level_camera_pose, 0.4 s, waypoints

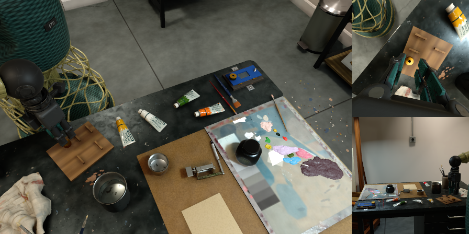R -324 652 383, 1 100 1, 79 0 -61, 34. Base. Camera 1430, 1 83 56, 100 -1 0
R419663346501600501579500439034 B500500500

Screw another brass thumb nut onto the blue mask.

R418674345500600500580500440034
